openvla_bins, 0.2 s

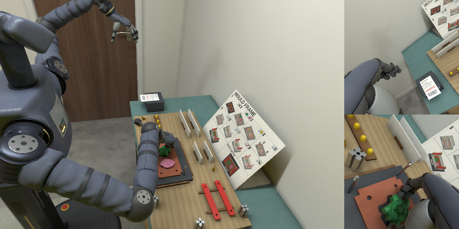R -42 168 1049, -7 79 61, 68 -41 61, 51, tips 15 13 124, 23 76 126, 6 82 125, -10 43 56, -22 42 51. L -243 -379 1100, -7 78 62, -97 10 -23, 96, tips 15 12 123, 21 -106 124, 4 -106 125, -13 -107 122, -28 -104 102. Base. Camera 847, 7 -78 -62

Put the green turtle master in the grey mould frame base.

128 128 129 128 128 128 98 128 128 128 128 128 128 128 128 128 128 128 128 128 128 128 128 128 128 128 128 128 255 128 128 128 128 128 128 128 128 128 128 128 128 128 128 128 128 128 128
